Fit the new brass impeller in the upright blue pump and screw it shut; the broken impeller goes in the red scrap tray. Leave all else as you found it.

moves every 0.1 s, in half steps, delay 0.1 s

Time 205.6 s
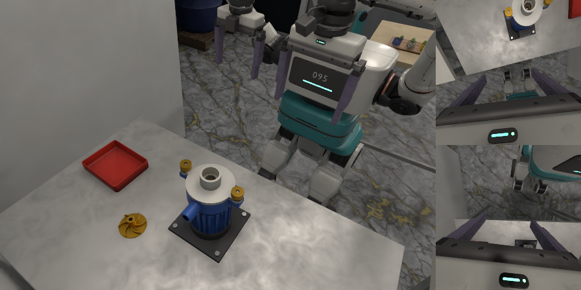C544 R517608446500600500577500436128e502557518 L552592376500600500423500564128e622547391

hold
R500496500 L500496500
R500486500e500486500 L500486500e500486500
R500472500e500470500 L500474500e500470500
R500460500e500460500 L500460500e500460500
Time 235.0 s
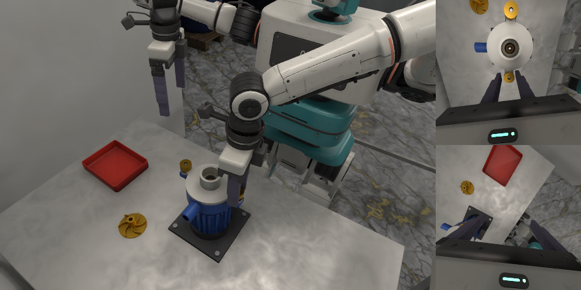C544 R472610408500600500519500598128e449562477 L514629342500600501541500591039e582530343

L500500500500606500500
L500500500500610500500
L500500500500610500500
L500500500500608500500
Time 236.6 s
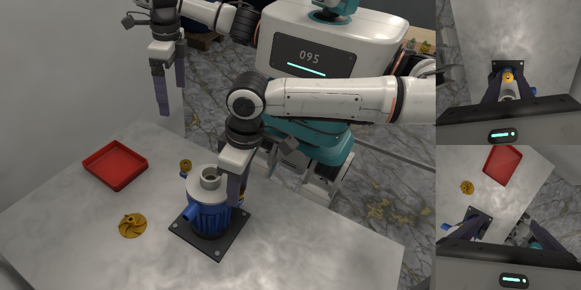C544 R472610408500600500520500598128e449562477 L514630342500600500448500414039e586552326

L500498500500608500500
L500500500500610500500
L500500500500610500500
L500500500500608500500
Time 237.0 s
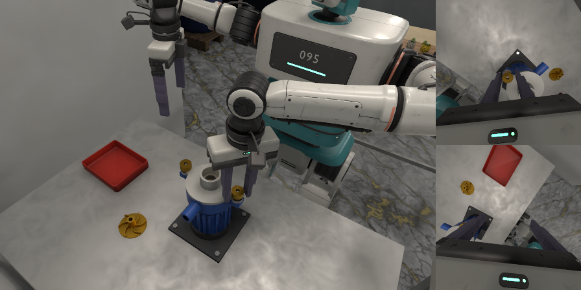C544 R472610408500600500519500598128e449562477 L514629342499600500402499481039e587556324

L500500500498608499500e497510498
L500500500498610499500
L499500502500610500500
L500502500500602500461
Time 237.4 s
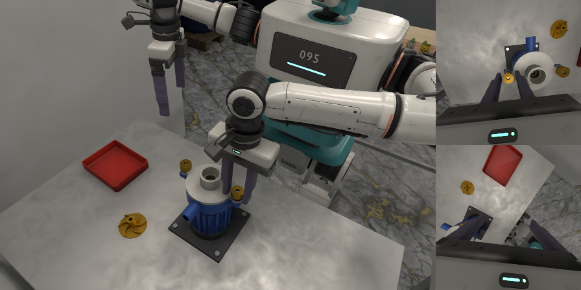C544 R472610408500600500519500598128e449562477 L514629342500600500420500560039e587559323

L500500500500568500500
L500500500500532500500
hold
L500500500500502500500
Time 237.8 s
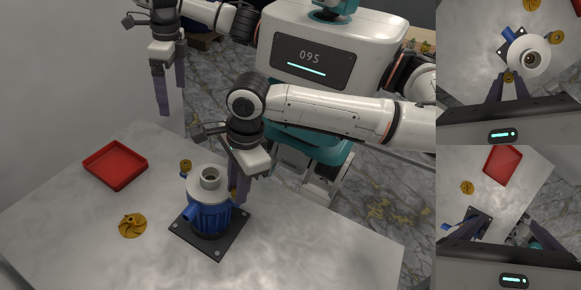C544 R472610408500600500519500598128e449562477 L514629342500600500462500592028e587562322

hold
hold
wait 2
L500500500500454500500e501490503
L500500500500406500500
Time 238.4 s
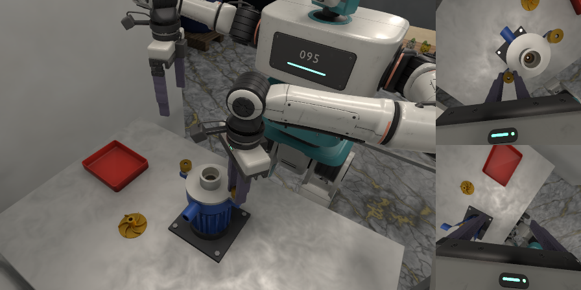C544 R472610408500600500520500598128e449562477 L514629342500600500463500593027e587562322

L500500500500392500500
L500500500500392500500e499482506
L499500502500390500500
L499500502500390500500
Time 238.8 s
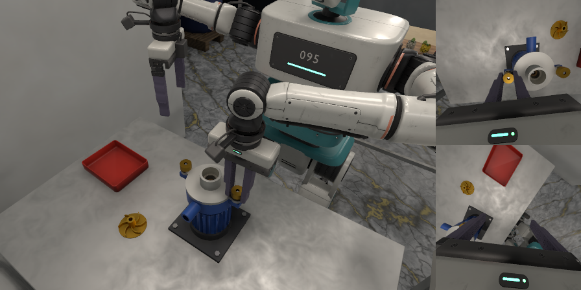C544 R472610408500600500519500598128e449562477 L514629342500600500409500541027e587558323

L499500502500392500500
L496500502500392500500e497482508
L496500502500390500500
L496500502502390501500e498476511
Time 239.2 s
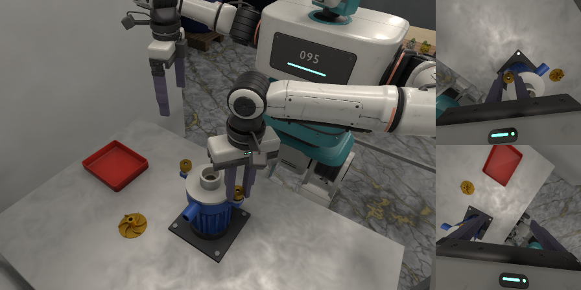C544 R472610408500600500519500598128e449562477 L515629342500600499408500460027e587555324

L494500501502390501500
L494500501500390500500
L494500501500390500500
L494500499499390502500
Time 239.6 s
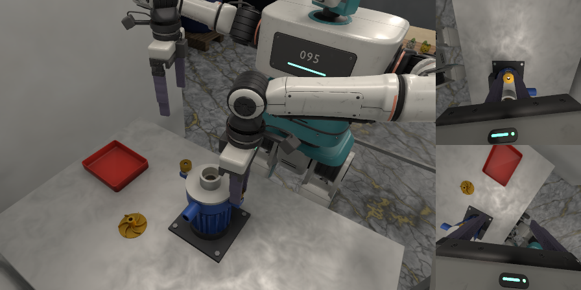C544 R472610408500600500519500598128e449562477 L515629342501600500469500405027e586550327

L494500499499392502500
L494500499499392502500e497474517
L494500499499390502500
L493500496499390502500
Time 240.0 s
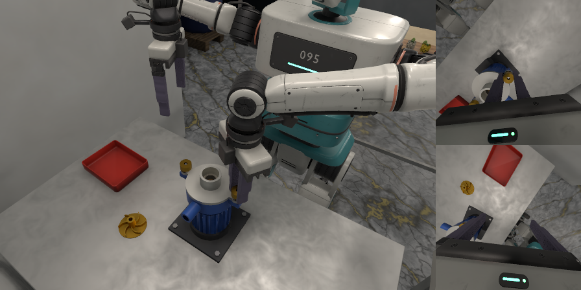C544 R472610408500600500520500598128e449562477 L515629343501600500549500413027e586545329

L495500497499390502500
L496500495497390501500e494470522
L496500495498390499500
L496500495497390501500
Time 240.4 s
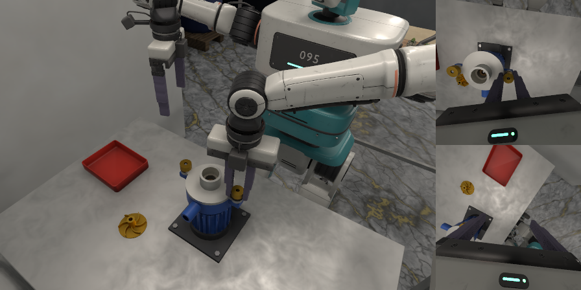C544 R472610408500600500519500598128e449562477 L514629343500600501598500479027e585540333

L497500493498390499500
L499500494498390499500
L499500494498392499500e490470536
L500500496498398499512
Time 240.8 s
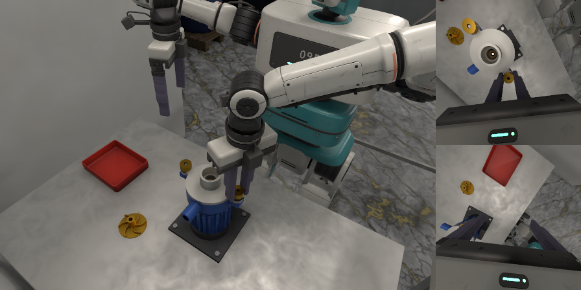C544 R472610408500600500520500598128e449562477 L514629343500600501581500559027e584534338

L500500496498436499500
hold
hold
hold
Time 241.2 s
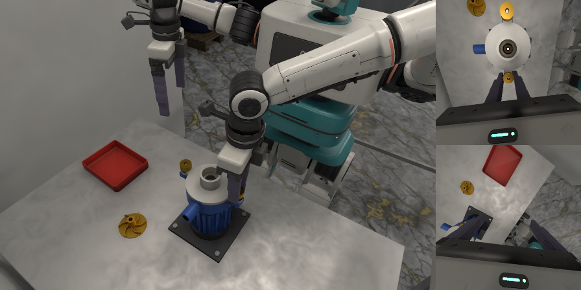C544 R472610408500600500520500598128e449562477 L514629343500600501544500590027e582530343

hold
L500502500500508500500
L500502500500546500500
L500500500500588500500
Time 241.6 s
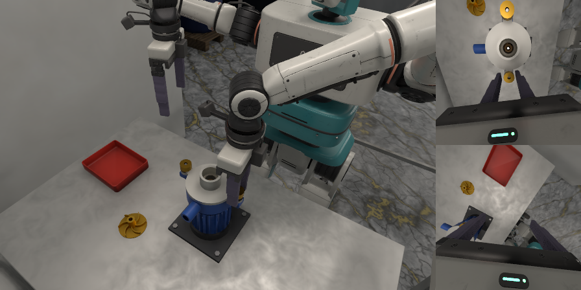C544 R472610408500600500519500598128e449562477 L514629342500600500546500589039e582531343

L500500500500606500500
L500500500500608500500
L500500500500608500500
L500500500500610500500
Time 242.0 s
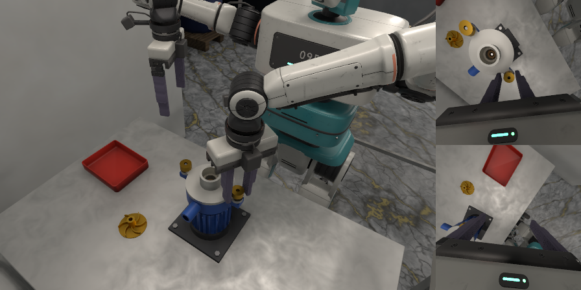C544 R472610408500600500519500598128e449562477 L514629342500600500594500534039e584536337

L500500500500610500500
L500500500500608500500
L500500500500608500500e502520485
L500500500500610500500
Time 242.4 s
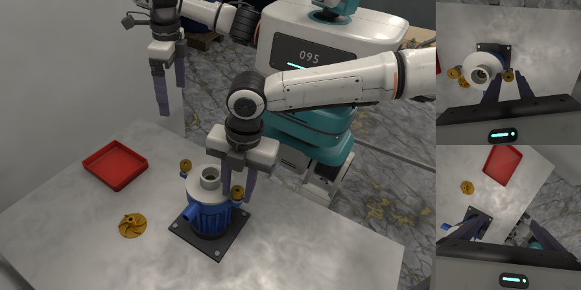C544 R472610408500600500519500598128e449562477 L514629342500600500588500453039e585542331

L500500500500610500500
L500502500500608500500
L500500500500608500500
L500500500500610500500
